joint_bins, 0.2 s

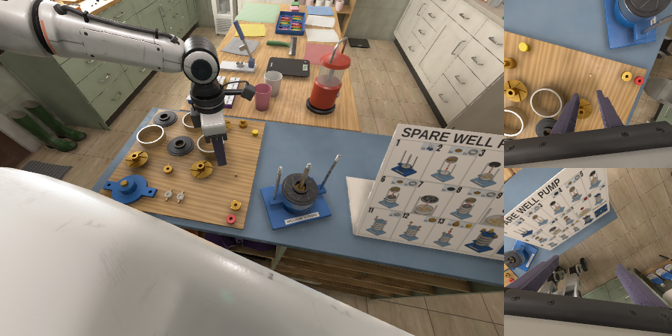R joints 148 70 -115 100 -65 115 -120, 360 -399 1202, 0 0 -100, -48 -88 0, 128. L joints 108 52 -119 111 96 -72 1, 426 246 930, 0 -1 -100, -81 -58 1, 39. Torso joints 399. Base. Head 23 54. Camera 137 28 1357, 54 23 -81, 39 -92 0

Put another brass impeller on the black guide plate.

128 128 128 128 128 128 128 255 126 145 118 126 119 133 127 78 128 128 128 128 128 128
